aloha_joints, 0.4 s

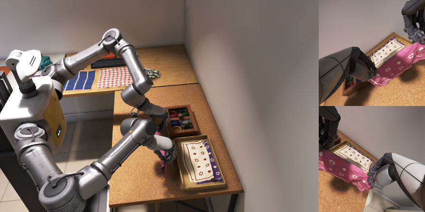R joints 82 80 -68 109 -106 68 -126, 612 -274 950, 2 1 -100, 100 -1 2, 0, tips 18 46 132, 25 61 134, 6 62 134, -11 59 131. L joints 116 29 -94 87 -100 69 -94, 611 -100 951, 1 1 -100, -100 2 -1, 0, tips 18 -47 133, 25 -60 135, 6 -58 134, -11 -54 131. Torso joints 575. Base. Camera 543 -986 1805, 6 78 -63, 99 -11 -4
[2.017, 0.506, -1.643, 1.523, -1.745, 1.205, -1.643, 0.00, 0.018, -0.047, 0.133, 0.025, -0.060, 0.135, 0.006, -0.058, 0.134, -0.011, -0.054, 0.131, 1.437, 1.398, -1.188, 1.906, -1.853, 1.188, -2.205, 0.00, 0.018, 0.046, 0.132, 0.025, 0.061, 0.134, 0.006, 0.062, 0.134, -0.011, 0.059, 0.131, 0.575, 0.000, 0.000, 0.000]

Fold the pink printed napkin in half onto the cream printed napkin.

[1.979, 0.489, -1.645, 1.400, -1.742, 1.173, -1.748, 0.00, 0.018, -0.053, 0.131, 0.024, -0.054, 0.133, 0.006, -0.056, 0.134, -0.011, -0.054, 0.131, 1.440, 1.324, -1.193, 1.773, -1.857, 1.179, -2.271, 0.00, 0.018, 0.049, 0.131, 0.024, 0.058, 0.133, 0.006, 0.061, 0.134, -0.011, 0.059, 0.131, 0.575, 0.000, 0.000, 0.000]
